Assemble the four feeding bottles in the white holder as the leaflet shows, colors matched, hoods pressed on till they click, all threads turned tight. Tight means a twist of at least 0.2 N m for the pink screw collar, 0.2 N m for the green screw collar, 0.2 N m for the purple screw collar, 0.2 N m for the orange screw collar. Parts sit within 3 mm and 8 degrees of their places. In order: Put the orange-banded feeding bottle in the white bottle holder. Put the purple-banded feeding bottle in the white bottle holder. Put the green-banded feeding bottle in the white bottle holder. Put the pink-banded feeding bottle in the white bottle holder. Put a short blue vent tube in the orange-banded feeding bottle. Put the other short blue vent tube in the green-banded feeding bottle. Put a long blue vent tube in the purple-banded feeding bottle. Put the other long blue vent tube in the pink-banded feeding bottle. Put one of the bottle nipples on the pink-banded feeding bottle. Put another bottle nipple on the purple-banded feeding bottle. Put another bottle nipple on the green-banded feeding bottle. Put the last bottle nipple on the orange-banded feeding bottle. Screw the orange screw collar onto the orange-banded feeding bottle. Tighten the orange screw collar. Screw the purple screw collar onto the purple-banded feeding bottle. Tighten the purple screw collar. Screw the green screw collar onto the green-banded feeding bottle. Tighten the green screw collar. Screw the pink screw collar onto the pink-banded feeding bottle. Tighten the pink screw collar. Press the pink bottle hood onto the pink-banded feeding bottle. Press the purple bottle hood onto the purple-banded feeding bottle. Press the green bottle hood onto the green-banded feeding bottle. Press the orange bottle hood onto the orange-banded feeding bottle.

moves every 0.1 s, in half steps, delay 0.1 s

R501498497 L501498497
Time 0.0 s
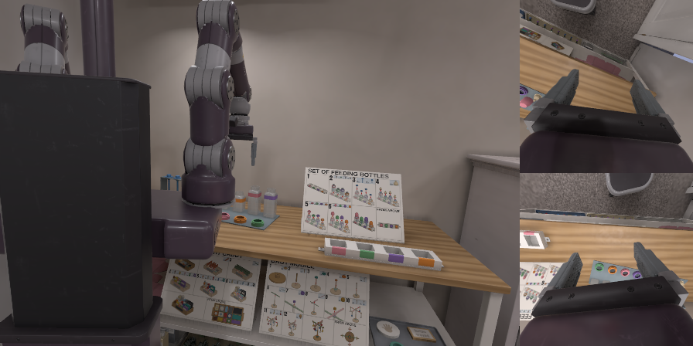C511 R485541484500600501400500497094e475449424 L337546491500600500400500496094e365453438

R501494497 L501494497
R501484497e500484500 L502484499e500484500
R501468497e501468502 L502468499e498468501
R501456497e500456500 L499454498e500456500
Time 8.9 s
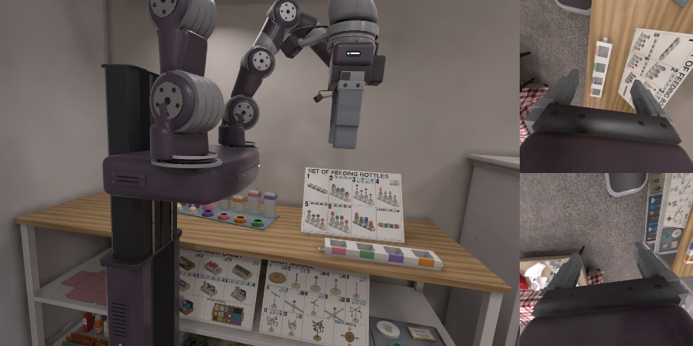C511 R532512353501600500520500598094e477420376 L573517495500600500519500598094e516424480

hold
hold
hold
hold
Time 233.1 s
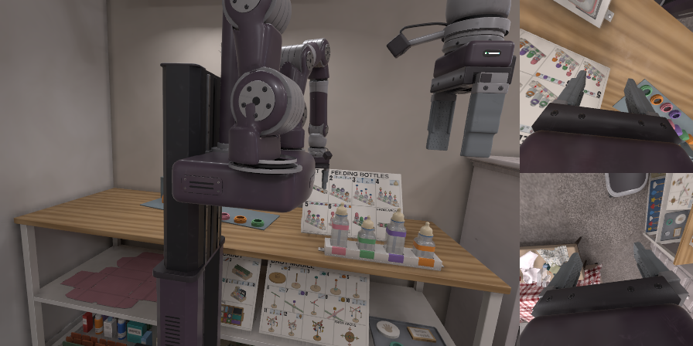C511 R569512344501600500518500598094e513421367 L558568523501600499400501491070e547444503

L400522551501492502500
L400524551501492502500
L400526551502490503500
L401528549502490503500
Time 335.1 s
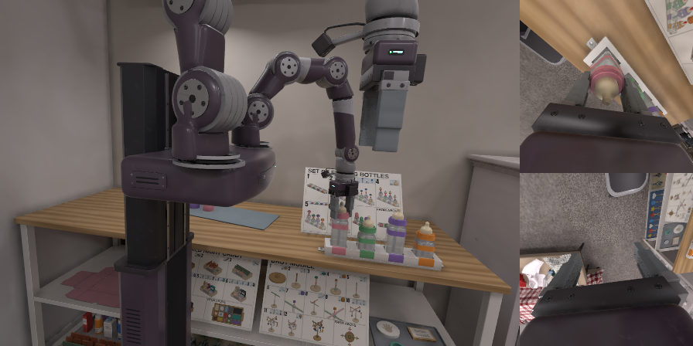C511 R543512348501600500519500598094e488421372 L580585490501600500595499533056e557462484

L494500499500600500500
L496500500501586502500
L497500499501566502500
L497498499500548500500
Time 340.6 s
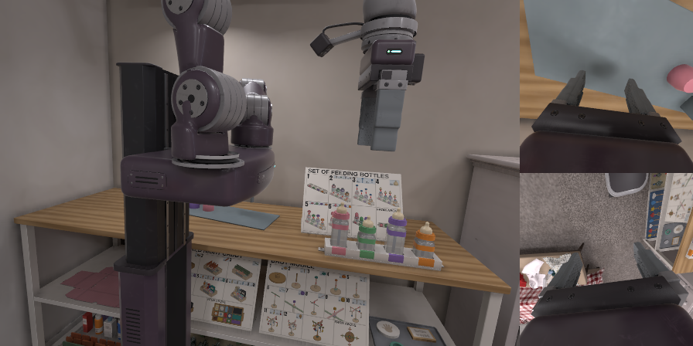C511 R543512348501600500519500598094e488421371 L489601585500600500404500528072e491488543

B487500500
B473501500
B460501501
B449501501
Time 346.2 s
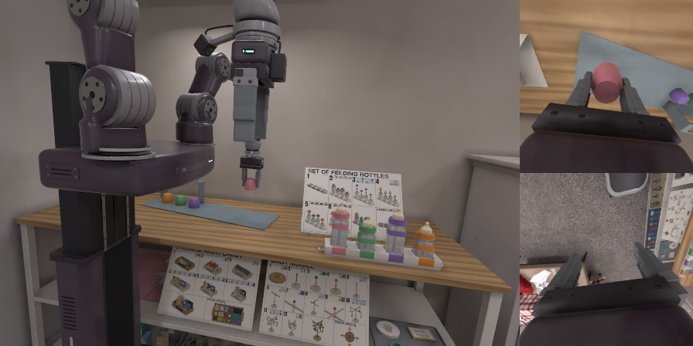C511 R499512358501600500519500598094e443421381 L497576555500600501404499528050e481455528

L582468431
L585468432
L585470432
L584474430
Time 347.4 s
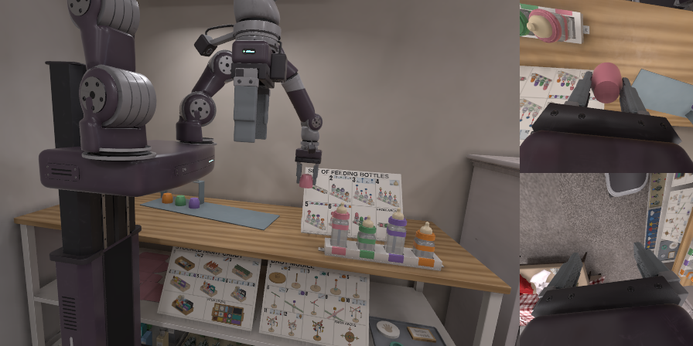C511 R499512358501600500519500598094e443421381 L551561513500600501404499528050e507451497

L584502430
L584510430
L581522434
L567538445
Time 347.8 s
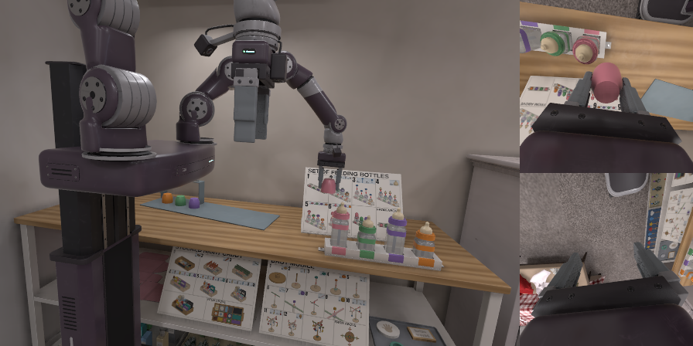C511 R499512358501600500519500598094e443421381 L571562497499600500404499528050e517459489

L550550459
L527550476
L511544491
L501524497
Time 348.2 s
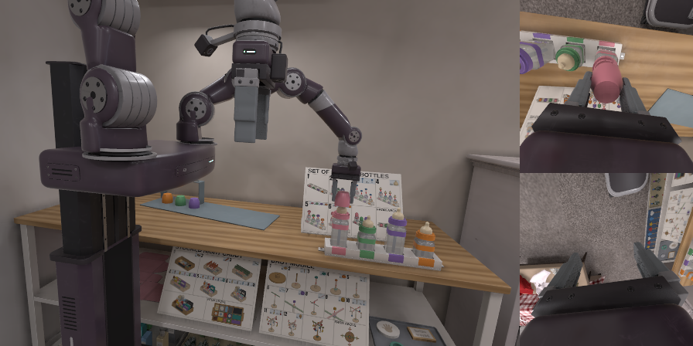C511 R499512358501600500519500598094e443421381 L581572490500600500404500528051e524472485

hold
L497498499
hold
hold
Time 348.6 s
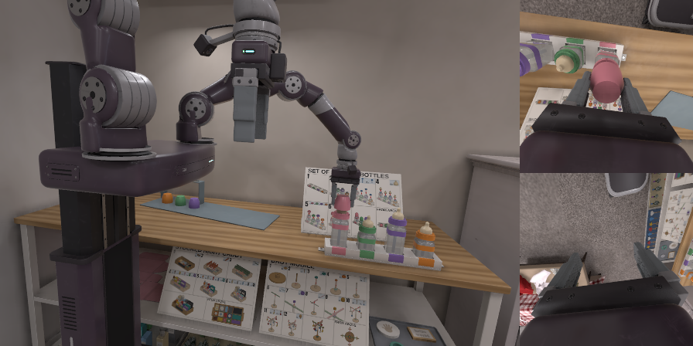C511 R499512358501600500519500598094e443421381 L580574490500600500404500528054e525475485

hold
hold
L496498500
hold
hold
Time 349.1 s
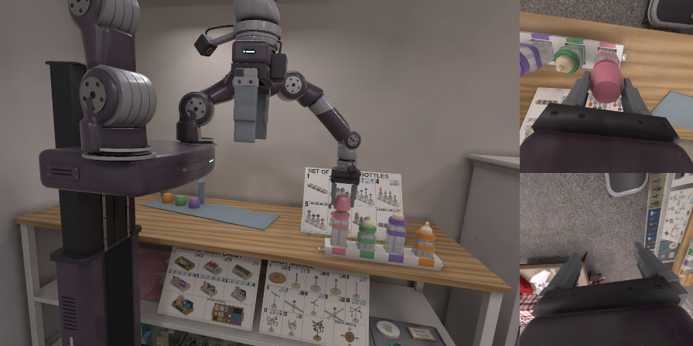C511 R499512358501600500519500598094e443421381 L580574490500600500404500528055e525475485

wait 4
L499502503
L500508504
L499514503
L498516501
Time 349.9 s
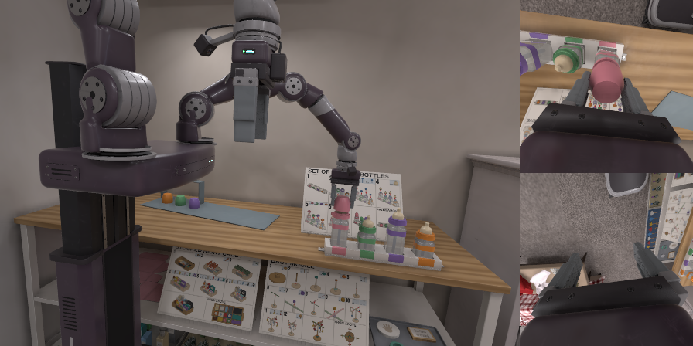C511 R499512358501600500519500598094e443421381 L581576491500600500404500528056e525476485

L497516499
L497514499
L497508499
hold
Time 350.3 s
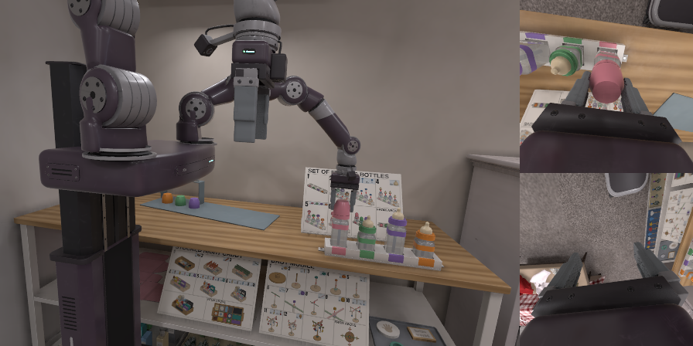C511 R499512358501600500519500598094e443421381 L581579491500600500404500528056e526478485

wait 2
L497506499
L497512499
L497516499
L497522499
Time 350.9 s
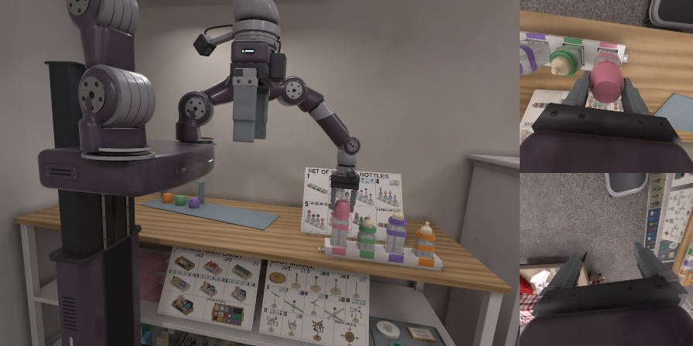C511 R499512358501600500519500598094e443421381 L581579491500600500404500528056e526479485

hold
hold
L497512502
L497504502
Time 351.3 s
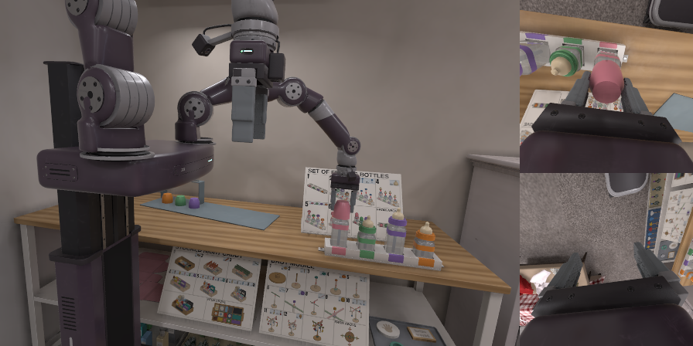C511 R498512357501600500519500598094e443421381 L581579491500600500404500528056e527480485

L498494501
L497486499
L497484499
L496486500
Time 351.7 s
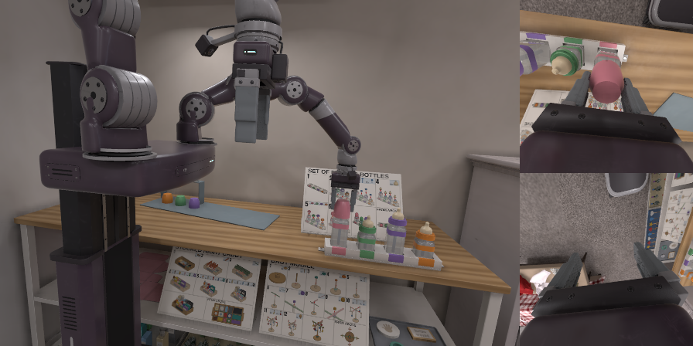C511 R499512358500600500519500598094e443421381 L581578491500600500404500528056e526478485

hold
hold
hold
hold
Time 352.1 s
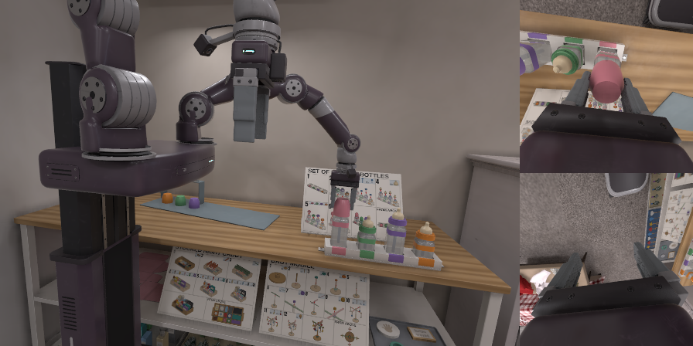C511 R499512358501600500519500598094e443421381 L581577491500600500404500528056e526477485

hold
hold
L497502499
L497508499
L497510499
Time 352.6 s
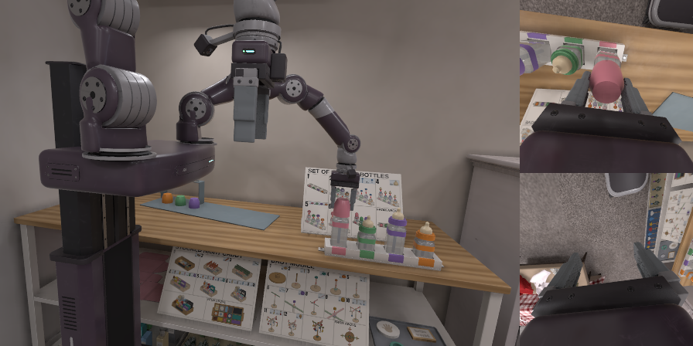C511 R499512358501600500519500598094e443421381 L581577491500600500404500528056e526477485

L497508499
hold
hold
L498500501500500500516
hold
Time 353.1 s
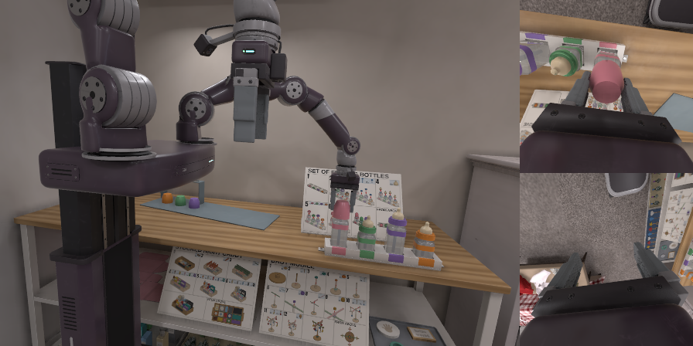C511 R499512358501600500519500598094e443421381 L581579491500600500404500528056e526478485

L498500501
hold
L497492499
L497464499
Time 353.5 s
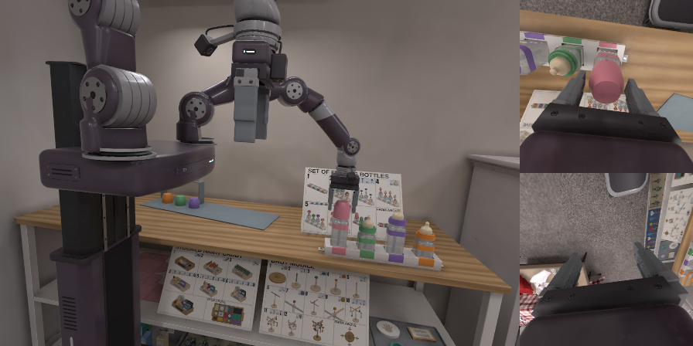C511 R499512358501600500519500598094e443421381 L581580491500600500404500528072e526479486

L497436499
L489422505
L476422515
L452430533500500500500
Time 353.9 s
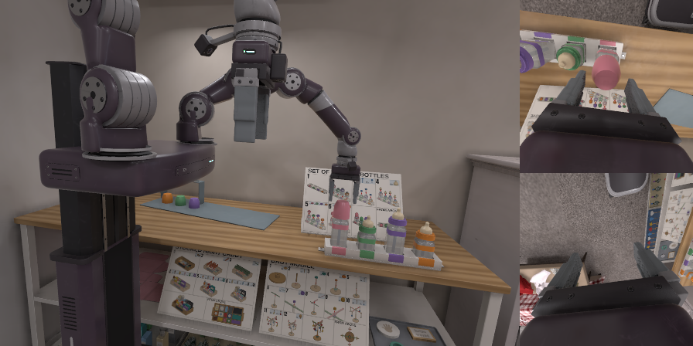C511 R499512358500600500519500598094e443421381 L580569491501600500404501528072e524470485

L431442548
L416456558500500500500
L408468563500500500500
L404478566500500500500
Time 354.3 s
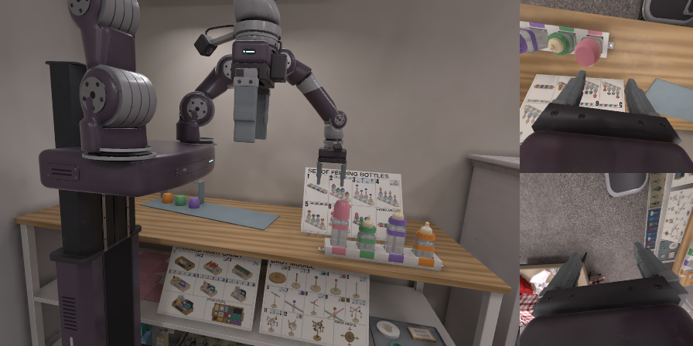C511 R499512358500600500519500598094e443421381 L568557500502600500404502528072e514455490

L405486567500502500500
L405492567
L405496567
L404498566
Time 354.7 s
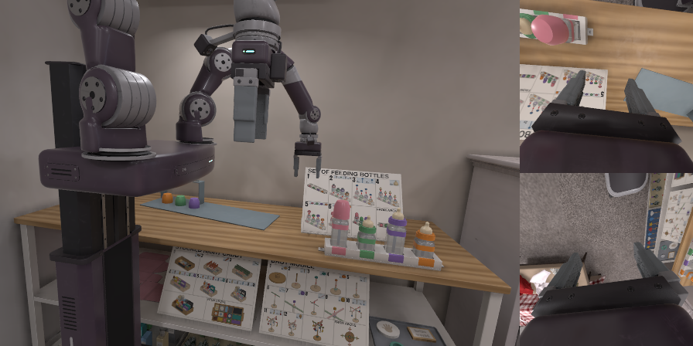C511 R499512358500600500519500598094e443421381 L548554514503600500404503529072e502446497

L403500567503500501500
L403504567
L405506567
L404508566
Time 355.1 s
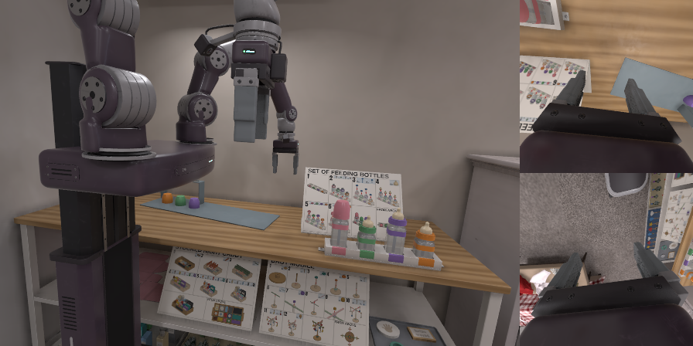C511 R499512358500600500519500598094e443421381 L529554528504600500404504529072e491441504

L405510567503500501500
L405512567
L404514566
L404516566504500502500
